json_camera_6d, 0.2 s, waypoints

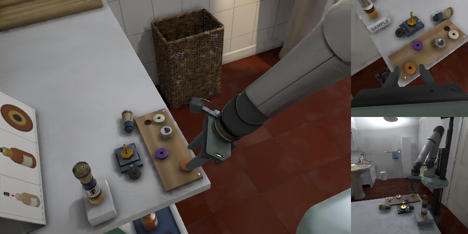R 41 95 696, -51 53 67, 13 -73 67, 48. Camera 636, -6 -69 -73
{"arm": {"position": [0.041, 0.095, 0.696], "rotation": [-0.849, -0.431, -0.305, 0.127, -0.728, 0.674], "gripper": 0.048}}

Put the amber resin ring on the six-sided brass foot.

{"arm": {"position": [0.035, 0.108, 0.712], "rotation": [-0.848, -0.431, -0.308, 0.122, -0.724, 0.679], "gripper": 0.048}}
